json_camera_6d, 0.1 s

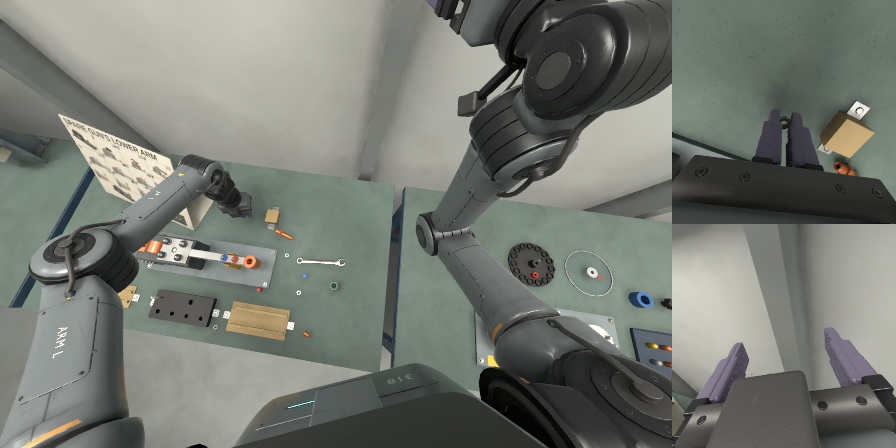R 154 -303 260, -21 -88 44, 98 -20 7, 94. L -333 -40 831, 0 31 95, 99 -13 4, 12. Base. Camera 822, 0 -31 -95
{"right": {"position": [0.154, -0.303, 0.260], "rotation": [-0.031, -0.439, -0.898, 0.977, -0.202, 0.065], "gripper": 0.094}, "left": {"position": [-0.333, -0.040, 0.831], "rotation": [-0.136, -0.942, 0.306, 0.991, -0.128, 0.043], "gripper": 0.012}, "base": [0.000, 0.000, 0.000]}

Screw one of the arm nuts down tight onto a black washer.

{"right": {"position": [0.154, -0.303, 0.261], "rotation": [-0.031, -0.439, -0.898, 0.977, -0.202, 0.065], "gripper": 0.094}, "left": {"position": [-0.351, -0.035, 0.808], "rotation": [-0.489, -0.830, 0.269, 0.872, -0.465, 0.153], "gripper": 0.000}, "base": [0.000, 0.000, 0.000]}
